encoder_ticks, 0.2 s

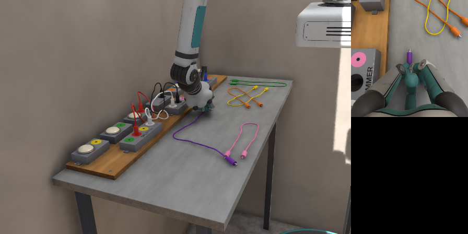R joints -18 67 102 -60 48 -50, 491 -30 20, -3 -69 -72, -56 61 -56, 19, tips 0 22 112, -6 5 130, 2 7 145, 15 -17 84, -8 -1 145. Torso joints 884. Base. Camera 78 1074 473, 41 -83 -38, -91 -42 -5
1844,2811,3204,1365,2599,1481,19,0,22,112,-6,5,130,2,7,145,15,-17,84,-8,-1,145,884,0,0,2048

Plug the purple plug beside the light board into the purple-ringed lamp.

1867,2728,3264,1366,2579,1495,19,0,27,105,-15,5,119,-4,2,139,12,-17,93,0,5,140,884,0,0,2048
